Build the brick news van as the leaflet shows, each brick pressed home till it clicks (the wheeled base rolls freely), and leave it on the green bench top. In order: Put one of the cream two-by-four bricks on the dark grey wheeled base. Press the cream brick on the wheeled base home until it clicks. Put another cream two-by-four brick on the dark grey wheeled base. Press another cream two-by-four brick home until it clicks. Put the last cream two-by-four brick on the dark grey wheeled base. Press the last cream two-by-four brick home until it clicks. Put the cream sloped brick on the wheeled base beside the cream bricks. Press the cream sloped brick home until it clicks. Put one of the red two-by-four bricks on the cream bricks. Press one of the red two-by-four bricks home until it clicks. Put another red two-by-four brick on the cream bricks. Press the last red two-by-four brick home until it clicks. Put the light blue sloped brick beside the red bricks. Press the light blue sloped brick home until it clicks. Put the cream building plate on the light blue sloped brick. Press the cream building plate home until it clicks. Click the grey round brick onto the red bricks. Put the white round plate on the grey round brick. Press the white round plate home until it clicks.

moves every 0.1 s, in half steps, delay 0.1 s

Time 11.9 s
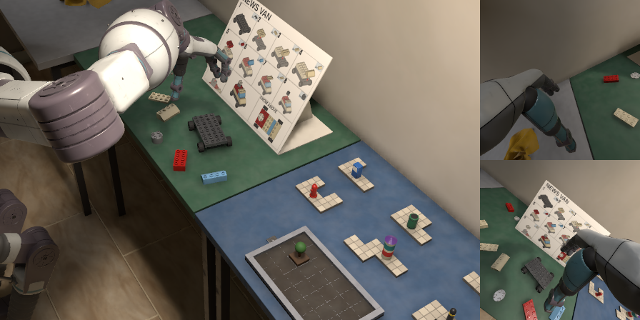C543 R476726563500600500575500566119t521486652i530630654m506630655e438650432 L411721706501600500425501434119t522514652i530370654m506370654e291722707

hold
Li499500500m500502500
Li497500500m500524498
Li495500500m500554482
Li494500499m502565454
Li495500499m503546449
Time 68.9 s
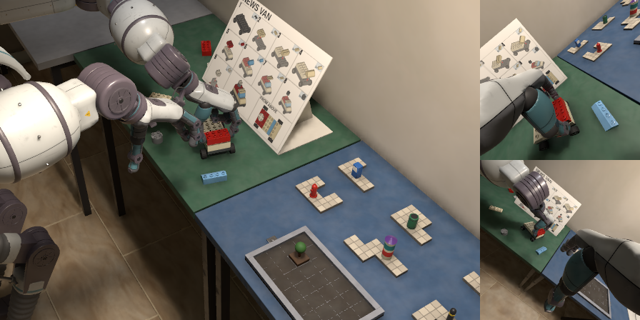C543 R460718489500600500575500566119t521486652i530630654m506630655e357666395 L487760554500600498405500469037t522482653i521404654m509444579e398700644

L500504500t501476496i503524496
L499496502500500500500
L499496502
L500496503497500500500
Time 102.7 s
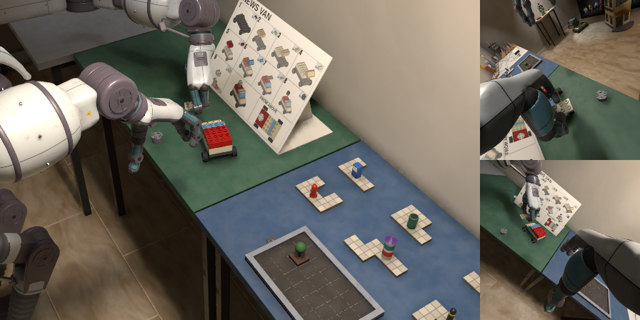C543 R461718489500600500575500566119t521486652i530630654m506630655e358665395 L477753573498600502477498597013t525467634i526421636m508445580e387713660

L541498449t500496498i502507497e526452467
L520510475500496497500i501507497e511468486
L508514493500498497500e500484500
L503508500e502484501
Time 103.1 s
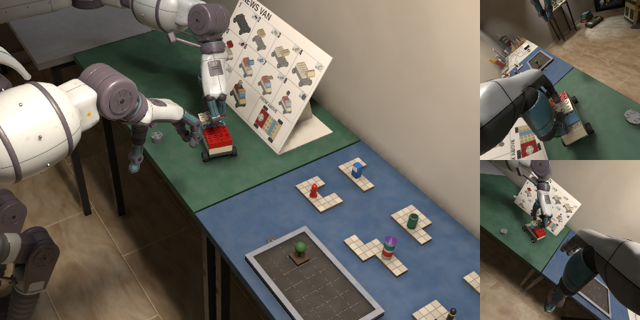C543 R461718489500600500575500566119t521486652i530630654m506630655e358665395 L484753563499600501470499595013t525467634i526421636m508444579e391705655

L502502501
hold
hold
Lt499497498
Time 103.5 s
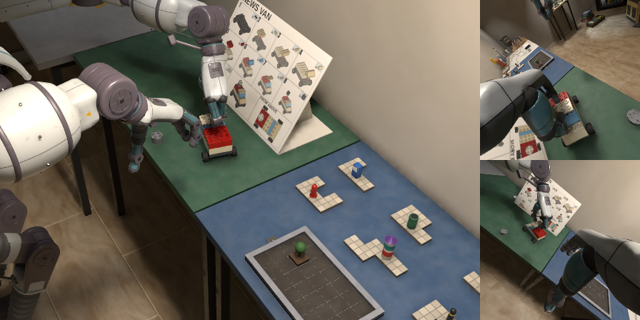C543 R461718489500600500575500566119t521486652i530630654m506630655e357666395 L484753563500600501470499595013t525467634i526421636m508444579e391704656

hold
Li501506497
hold
hold
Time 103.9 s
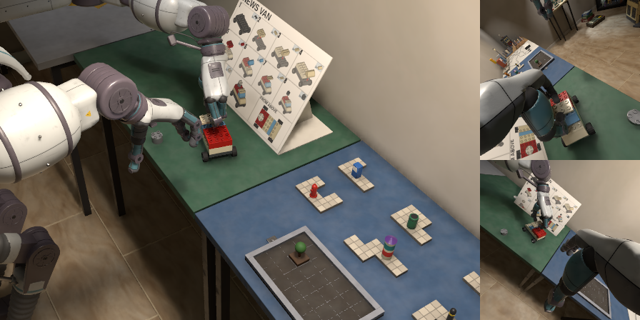C543 R461718489500600500575500566119t521486652i530630654m506630655e357666395 L484753563500600501470499595013t524467634i526421636m508444579e391704656

L506510499500498513500
L511518499498496524500
L511522496500498523500
L507520498
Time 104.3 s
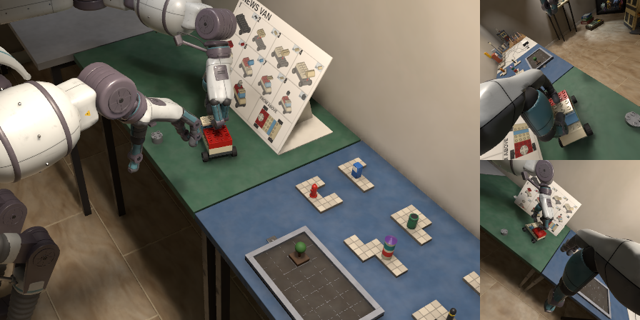C543 R461718489500600500575500566119t521486652i530630654m506630655e357666395 L485756563488599500469496595013t524467634i526421636m508444579e394706650

L500516500500500503500
L499510502
L499508502
L500510500
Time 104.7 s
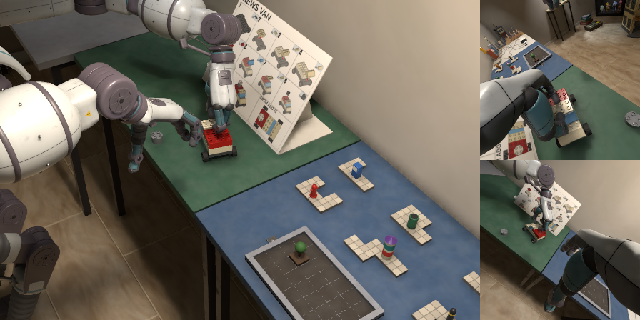C543 R460718489500600500575500566119t521486652i530630654m506630655e357666395 L485759563486599500469496595013t524467634i526421636m508444579e395708649

L500512500
L500508500
L500510500t500495497i501508497
hold
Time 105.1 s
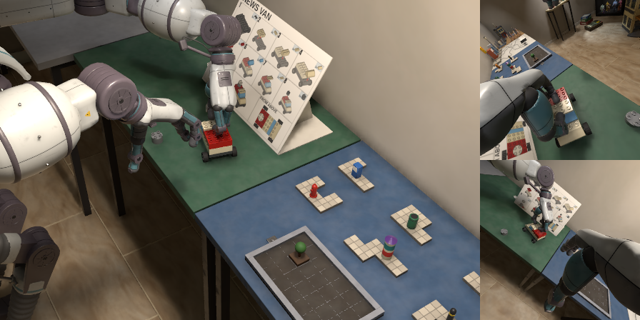C543 R460718489500600500575500566119t521486652i530630654m506630655e357666395 L485760563487599500469496595014t524467634i526421635m508444579e395708649

Lt500494497i501509497
hold
hold
L500506500t500496498i501507498e499494502
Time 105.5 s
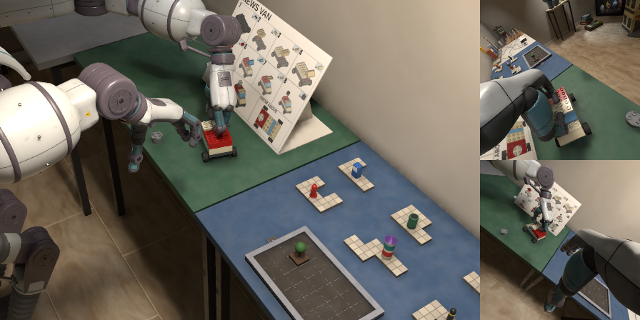C543 R460718489500600500575500566119t521486652i530630654m506630655e357666395 L485760563487599500469496595014t524467634i526421635m508444579e395708649

L500504500t500499499i500502499
L500502500t500501500i500499500
L500500500
L500496500t500502500i500499500
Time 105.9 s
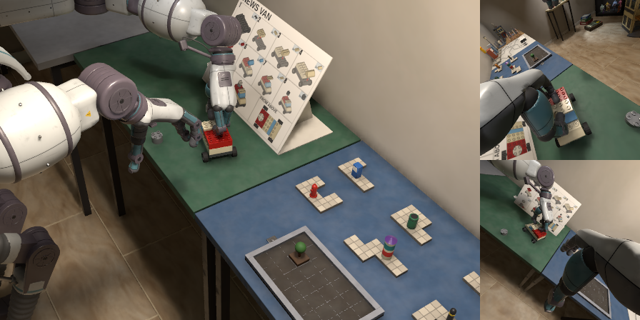C543 R461718489500600500575500566119t521486652i530630654m506630655e357666395 L485760563486599500469495595014t524467634i526420635m508444579e395707649

L500490500t500502500i500498500
L500476500t500503500i499495500m500501504
L503466497t500506500i499492500m500500507
L505470484501500493500t500508502i499490500m500500507
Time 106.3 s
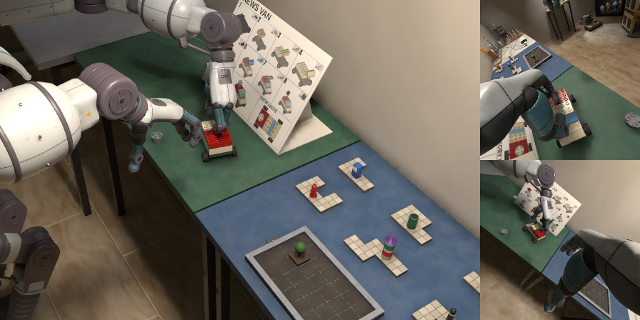C543 R461718489500600500575500566119t521486652i530630654m506630655e357666395 L485755563487599500469496595021t524471634i525415635m508445582e395705649

L508486468500500484500t497510508i498490505m500500508
L507500459499500482500i498492507m500500506e500494500
L507508462499500482500t498503503m500501505
L506514477t500500501
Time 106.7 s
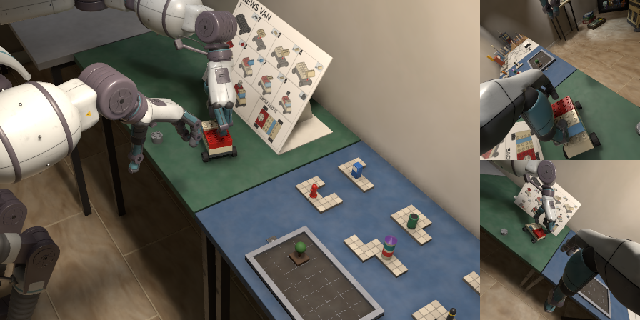C543 R461718489500600500575500566119t521486652i530630654m506630655e357665395 L487754556498600500469499595036t521481641i523403642m508445591e395704649

L503520490m500500502
L501526498t501500500
L500530500
L500538500t502501500
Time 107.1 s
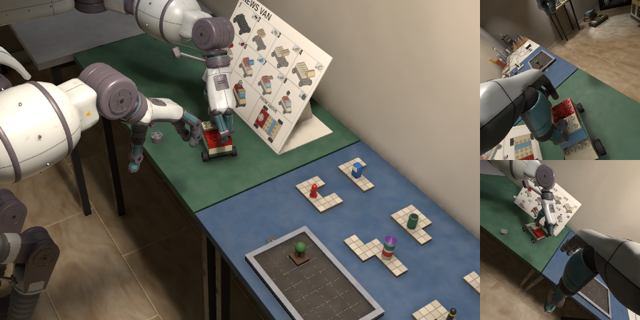C543 R460717489501600500575500566119t521486652i530630654m506630655e358665395 L488757554500600501469499595034t521479639i523403642m508445593e396706648

L502542501
L503540503t503503502
L502540504t504504503
Lt505504504
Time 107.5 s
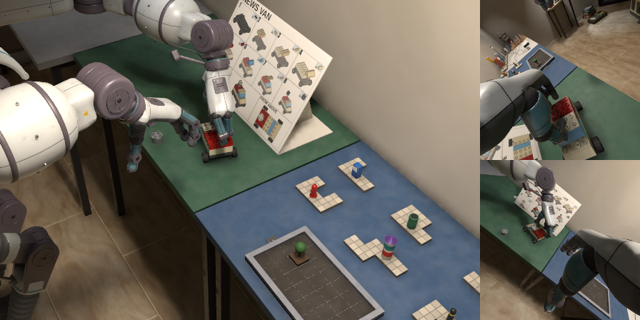C543 R460717489501600500575500566119t521486652i530630654m506630655e357665395 L488758554500600503469497595034t520478638i523403642m508445593e396705647

Lt505504504
Lt505504504
hold
Lt505503504
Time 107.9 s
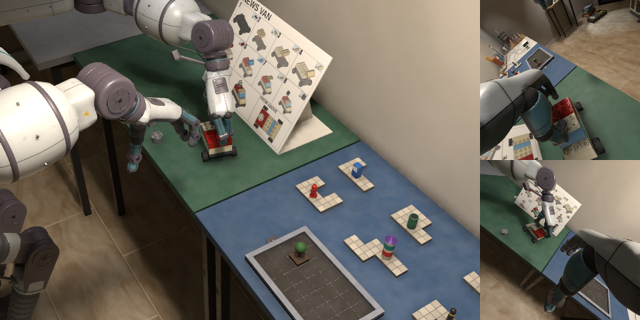C543 R460717489501600500575500566119t521486652i530630654m506630655e358665395 L488758554500600504469496595036t521481639i523403642m508445593e396705647

L502532504t506503504e492524514
L502518504t506504504
L502508504t506503504
L500502503
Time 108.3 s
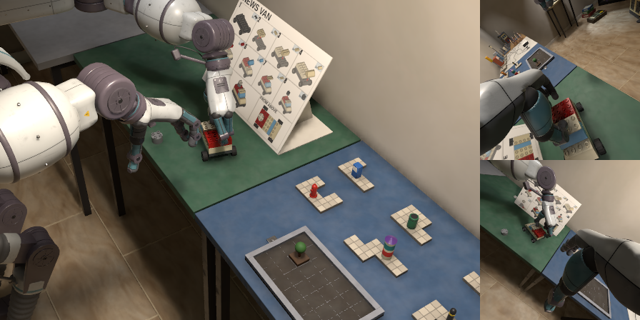C543 R460718489500600500575500566119t521486652i530630654m506630655e357666395 L488757554499600503469497595038t523483641i523403642m508445593e396704647

L499500502t505500502
L497496500
L497490500t503499500
L499480502t501499499
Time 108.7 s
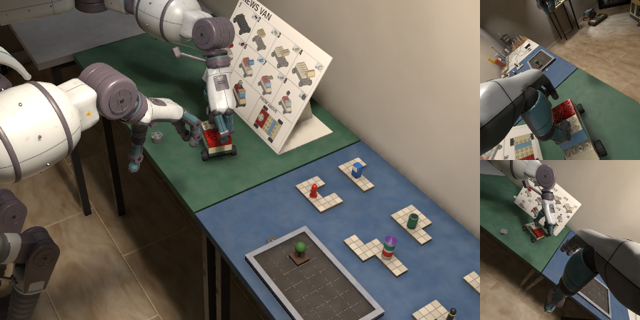C543 R461718489500600500575500566119t521486652i530630654m506630655e357666395 L488756554499600501469499595038t527482643i523403642m508445593e395705649

L484478507498498499500t497498498
L451490517t496499498e468486549
L418508529500494500500e450488575
L397526538500488500500e432494591
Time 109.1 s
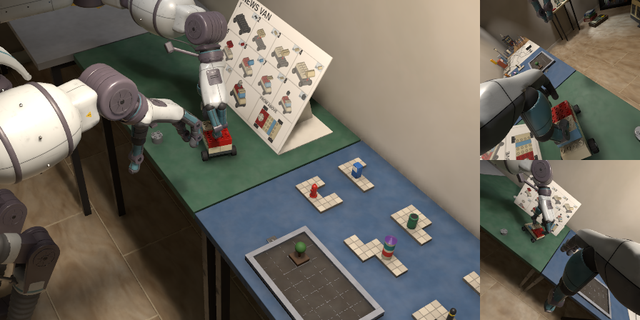C543 R461718489500600500575500566119t521486652i530630654m506630655e357666395 L476755558500600501466499594036t523481641i523403642m508445593e390702657

L389538542500484500500e425500594
L388544541499484502500e421500588
L393546537499486502500e426504576
L404544533499488502500e430504565
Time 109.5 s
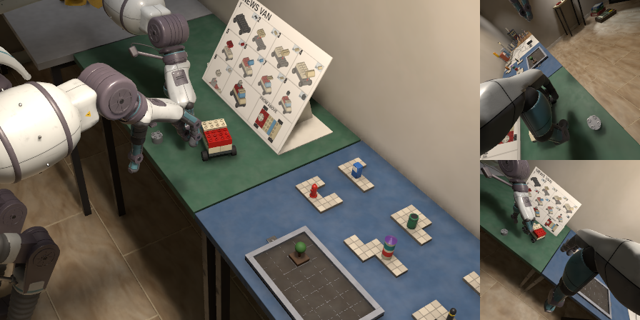C543 R461718489500600500575500566119t521486652i530630654m506630655e357666395 L457762566501600501457500590036t523481641i523403642m508445593e375702675

L426542525499492502500
L459532513
L485524506
L499514502
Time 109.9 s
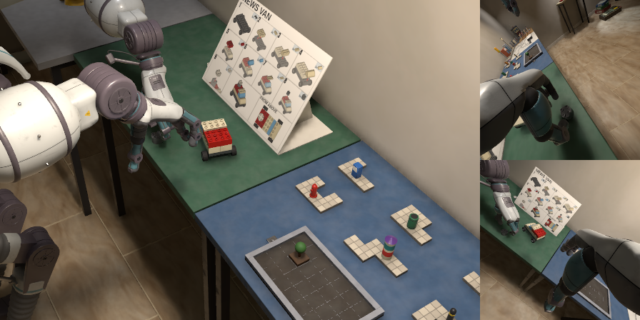C543 R460717489500600500575500566119t521486652i530630654m506630655e357665395 L446769569501600500453500589036t523481641i523403642m508445593e367704682

L500508500
hold
hold
hold
hold
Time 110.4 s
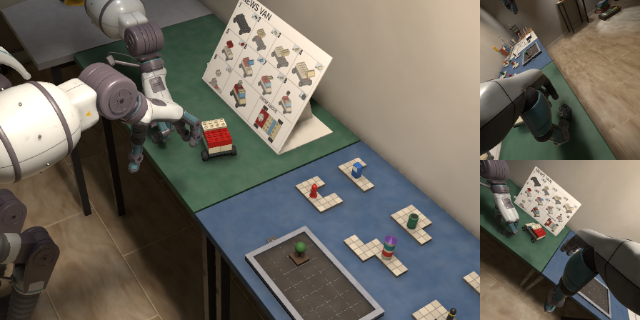C543 R461718489500600500575500566119t521486652i530630654m506630655e357665395 L446770569500600500454500589036t523481641i523403642m508445593e367705682

L496512499t501497495i501503495
L491522498t501493492i502506493
L491530498t501491493i502509494
L496528499t500490497i501509498e500510500
L498522499t500492500i501510500
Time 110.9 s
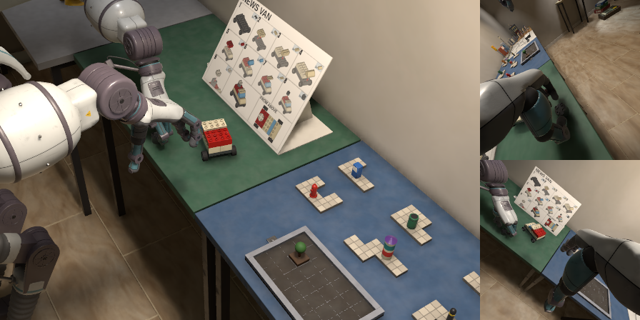C543 R461718489500600500575500566119t521486652i530630654m506630655e357665395 L445774569500600500454500589024t524473633i525412635m508445593e367708682

L500512500t500495500i501510500
Lt500496500i501505500
Lt500502499i500502499
Lt501494497i501508496m500500497
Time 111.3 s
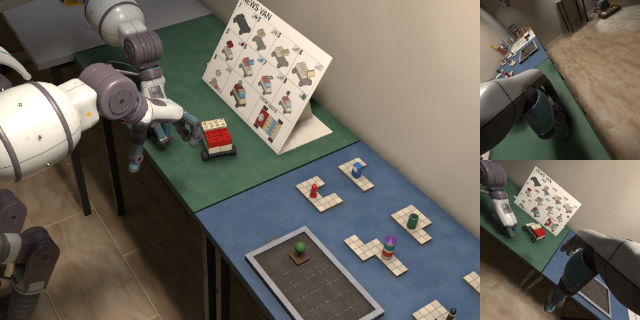C543 R461718489500600500575500566119t521486652i530630654m506630655e357666395 L445776569500600500454500589015t524468634i526419636m508445593e367708682

Lt502487495i503514493m500501496
L500502500t502485495i503515493m500500496
Lt501483494i503518492m500500496
Lt501483494m500500496
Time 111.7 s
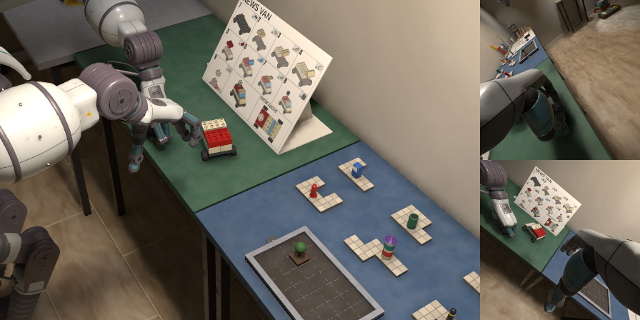C543 R461718489500600500575500566119t521486652i530630654m506630655e357666395 L445777569500600500454500589013t525466633i527420635m508446589e367708682

Lm500500496
L500500500m500500496
L500490500
L503476500m500500496
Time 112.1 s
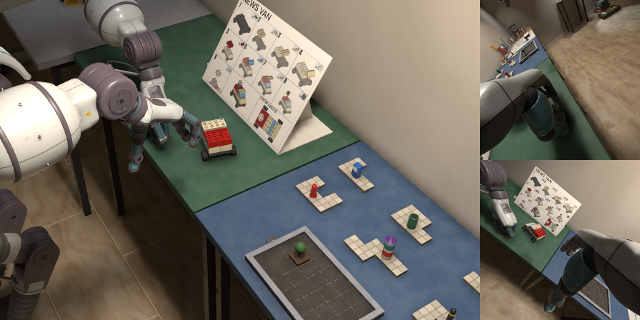C543 R461718489500600500575500566119t521486652i530630654m506630655e357666395 L445776569500600500454500589013t524466633i526420636m508445583e367708682

L514452496
L530434488500502500500e520464485
L558430475500508500500m500499498e546468462
L583440467502514501500e564482443
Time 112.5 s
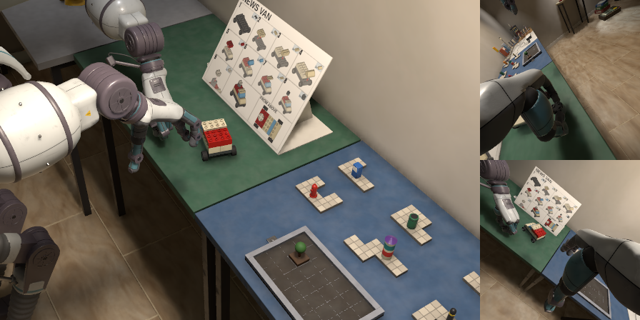C543 R460717489500600500575500566119t521486652i530630654m506630655e358665395 L451764567500600500455500590013t524466633i526420636m508445580e371702678

L601450461502516501500e572494430
L607454460500516500500e574496421
L606458457500514500500e576500412
L602460459500514500500e570498410
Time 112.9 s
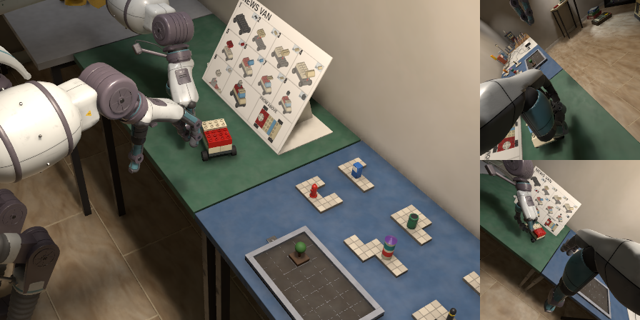C543 R461718489500600500575500566119t521486652i530630654m506630655e358665395 L469756560499600500465500594013t524466633i526420636m508444579e386702662

L594466463500512497500e562496414
L581478470500508497500e546496427
L552494480
L526506493
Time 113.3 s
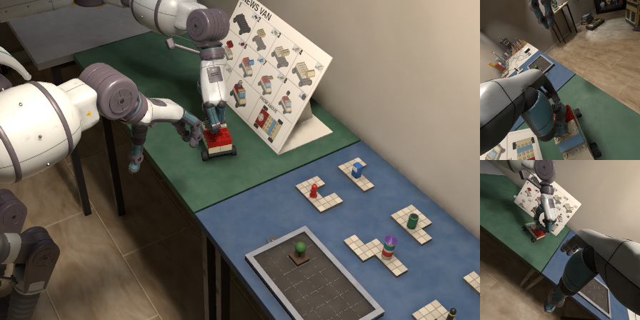C543 R461718489500600500575500566119t521486652i530630654m506630655e357665395 L487750552499600500472500596013t524466633i526420636m508444579e397701647

L508512499
hold
L500502500501500498500
L500502500
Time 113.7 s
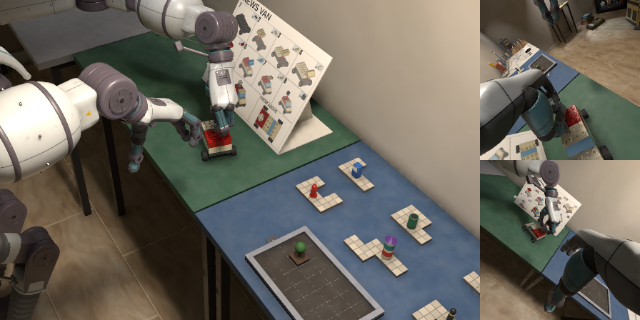C543 R461718489500600500575500566119t521486652i530630654m506630655e357665395 L489751552500600500472500596013t524466633i526420636m508444579e397702646

hold
hold
hold
L497512503497498500500
L497522507496496499500
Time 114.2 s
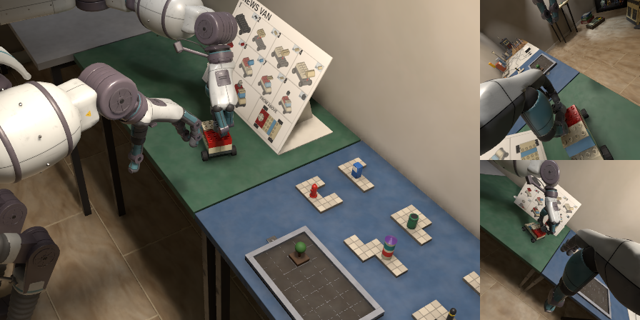C543 R461718489500600500575500566119t521486652i530630654m506630655e357665395 L489751552500600500472500596013t524466633i526420636m508444579e397703646

L497528507496496499500
L498522506
L499516502
L500512500
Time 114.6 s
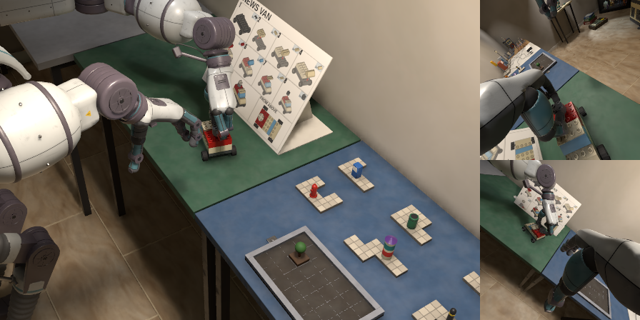C543 R461718489500600500575500566119t521486652i530630654m506630655e357665395 L488756553500600498470502595013t524466633i526420636m508444579e396707648

L500510497
L500512500
L500518500
L500524500e499508502
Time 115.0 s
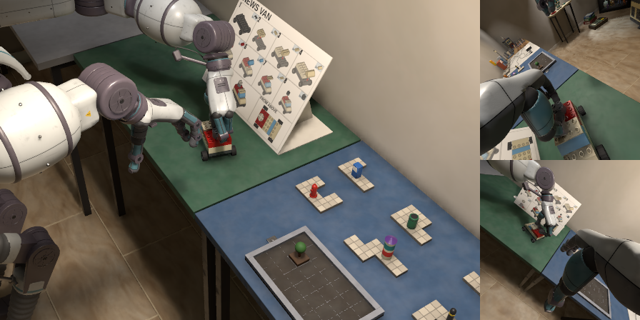C543 R461718489500600500575500566119t521486652i530630654m506630655e357665395 L488759553500600498470502595013t524466633i526420636m508444579e396708648

L500524500
hold
hold
L500514500t501488496i502515494
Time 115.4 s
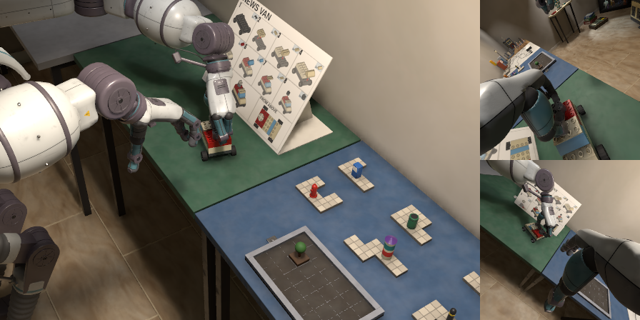C543 R460717489500600500575500566119t521486652i530630654m506630655e357666395 L488759553501600497470503595013t524466633i526420635m508444579e396708648

L502508501t500496499i501505499
L502504501t500501500i500500501
L500500503i500499500
L499498502t500501500
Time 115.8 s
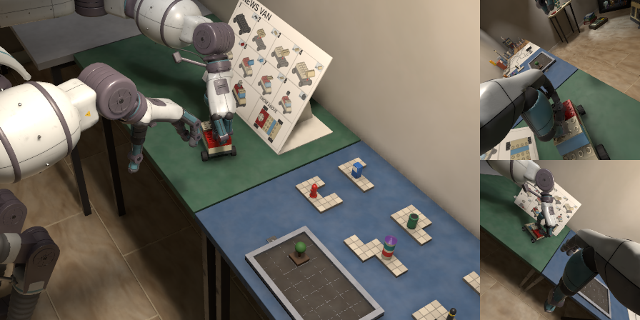C543 R461718489500600500575500566119t521486652i530630654m506630655e357666395 L488759553500600498470502595015t524467633i526419636m508444579e396708648

L500492500t500501500i500499500
L500482500t500504500i500498499
L496474499t500508500i499492499m500501504
L474474494500498500500t500510502i499490499m500500507e487476520
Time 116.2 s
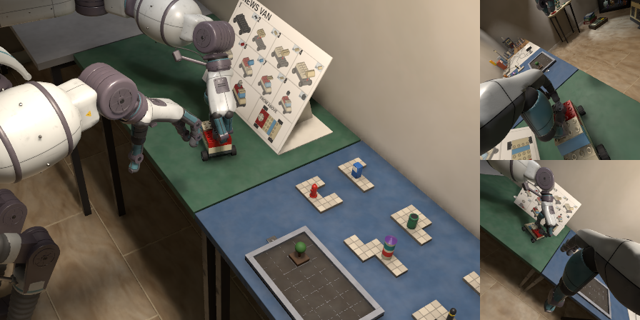C543 R461718489500600500575500566119t521486652i530630654m506630655e357666395 L488757553500600498470502595019t524470633i526417635m508445579e396706648

L446484490500492500500t498510508i498489505m500500507
L417508498500476500500t498506508i498493507m500500508
L402532514500460500500t498502504m500500507
L409534550500450500500t499500501i499499502m500501505e422450597
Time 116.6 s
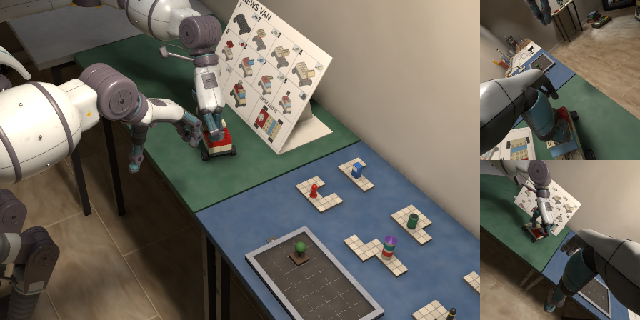C543 R461718489500600500575500566119t521486652i530630654m506630655e357665395 L476756552501600498459502591036t522481641i523404641m508445589e388701660

L424522582500446500500e418444593
L442510607500442500500t501500500m500500501e411446588
L451506615499442502500e411460579
L459496618500442500500e411464570
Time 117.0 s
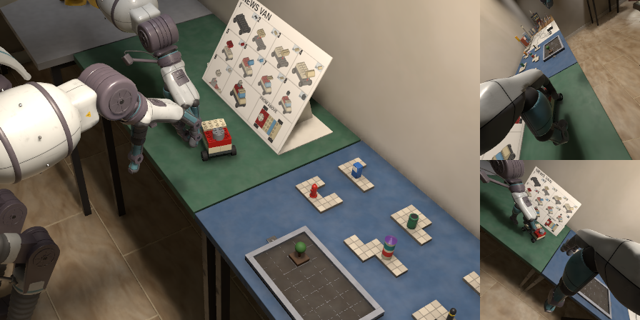C543 R461717489500600500575500566119t521486652i530630654m506630655e357666395 L460760572502600499424502565035t523480641i523403642m508446592e370690679

L459500615500442500500e413478564
L459498615502442501500e415486558
L459502615500442503500e416494553
L460500617502442501500e418496547
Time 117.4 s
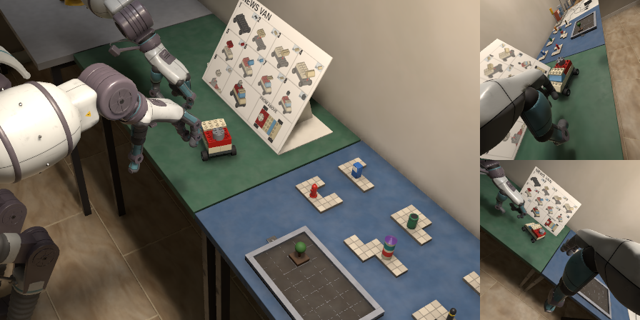C543 R461718489500600500575500566119t521486652i530630654m506630655e357665395 L453760593501600499406502535036t523481641i523403642m508446593e352687691

L460500617502442501500e425500540
L460500617502444501500e424498537
L459500618502444501500e431502529
L459500618503444503500e433498526
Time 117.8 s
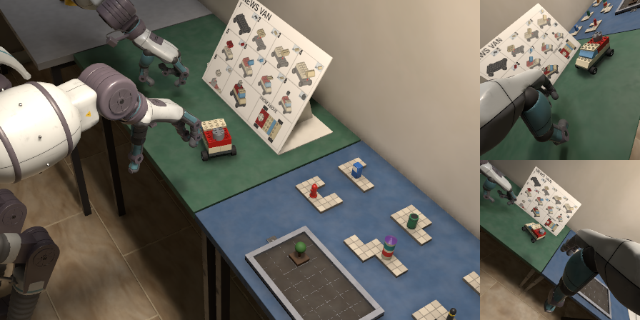C543 R461718489500600500575500566119t521486652i530630654m506630655e357666395 L445760617501600499400501495036t523481641i523403642m508446593e336688699

L459500618502446504500e437498521
L469500619502460501500e432500520
L484504618502476501500e434502519
L523512608e467506509
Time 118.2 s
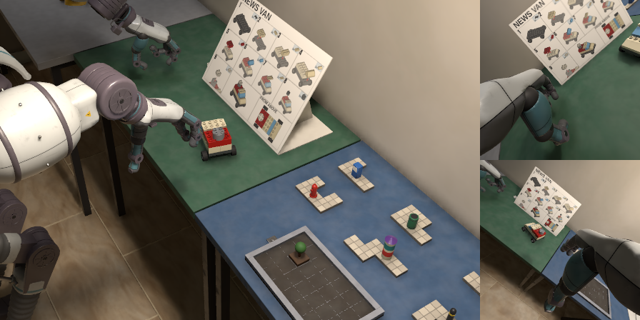C543 R461718489500600500575500566119t521486652i530630654m506630655e357666395 L438760641501600499407501463036t523481641i523403642m508446593e321688704

L563514591502496501500e508508499
L595522564e554514487
L613520542502500501500e579514479
L620522530e592518471
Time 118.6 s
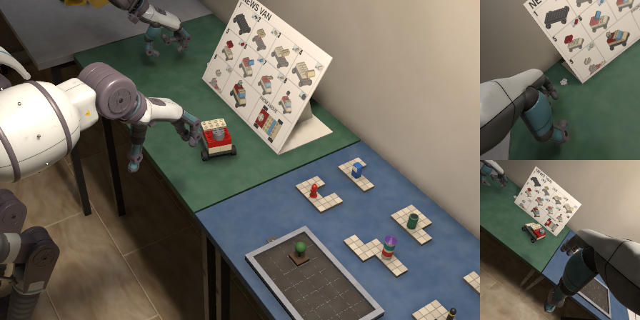C543 R461718489500600500575500566119t521486652i530630654m506630655e357666395 L451763657500600499408500461036t523481641i523403642m508446593e329690702

L618520528e590516467
L606522524e583518467
L590524519e571522470
L557528509e545520479
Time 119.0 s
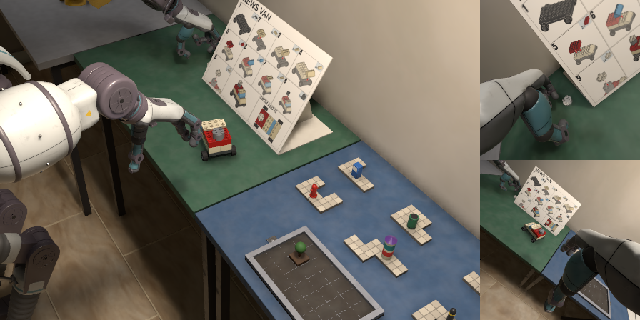C543 R461718489500600500575500566119t521486652i530630654m506630655e357666395 L473768663499600499408499461036t523481641i523403642m508446593e345694696

L527520504
L508512499
L503508500
L501504498
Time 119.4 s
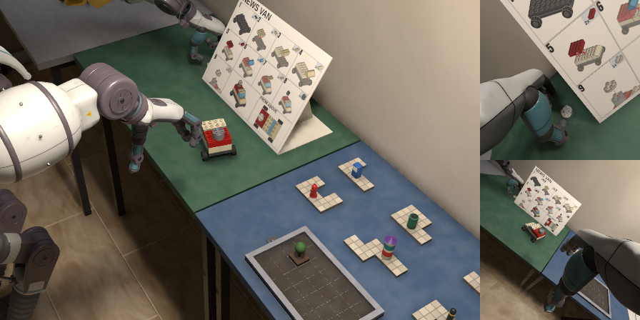C543 R461718489500600500575500566119t521486652i530630654m506630655e357665395 L479771664500600500408500461036t523481641i523403642m508446593e348696694

hold
hold
hold
L501512496t501498497i501502497
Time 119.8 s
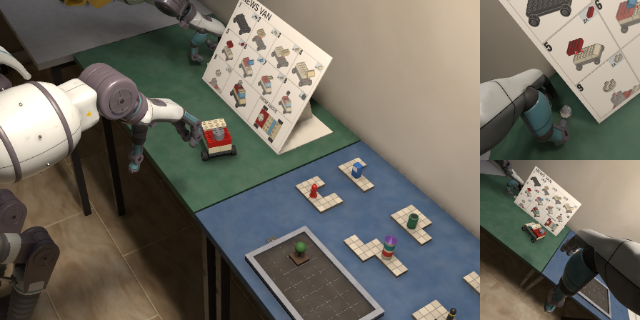C543 R461718489500600500575500566119t521486652i530630654m506630655e357665395 L479772664500600500408500461036t523481641i523403642m508446593e348696694

L500526490t501495493i501505493
L502536488502500501500t501492493i502508494
L502534494t501490496i502509497
L500526497t500491499i501510500
